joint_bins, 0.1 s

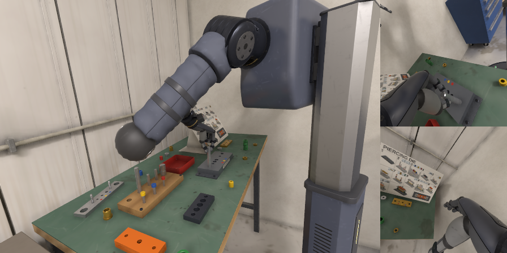R joints 37 126 -38 126 107 -42 15, 378 -448 1212, 0 0 -100, 100 0 0, 96, tips 15 -12 123, 21 106 124, 4 106 125, -13 107 122, -28 104 102. L joints 23 46 -50 125 70 -67 -40, 321 83 933, 1 -4 -100, 10 99 -4, 2, tips 17 -35 124, 18 -60 126, 6 -45 63, -10 -43 56, -22 -42 51. Torso joints 807. Base. Camera -240 598 1206, 78 -59 -21, -62 -78 -8

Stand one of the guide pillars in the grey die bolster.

128 128 128 128 128 128 128 255 128 128 128 128 128 128 128 128 128 128 128 128 128 128 128 128 128 128 128 128 128 128 0 127 135 130 127 120 131 128 128 128 128 128 128 128 128 128 128 128 128 128
